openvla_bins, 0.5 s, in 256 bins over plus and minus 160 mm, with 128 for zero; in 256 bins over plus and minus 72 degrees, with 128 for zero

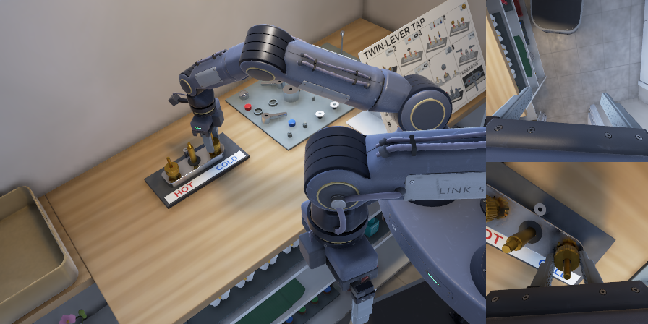R -87 -56 1358, 14 69 71, 28 -72 64, 38. L 130 161 652, 14 69 71, 35 64 -69, 110. Base. Camera 974, -14 -69 -71

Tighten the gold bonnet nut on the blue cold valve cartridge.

128 128 128 124 107 106 124 128 128 128 128 128 128 255 128 128 128
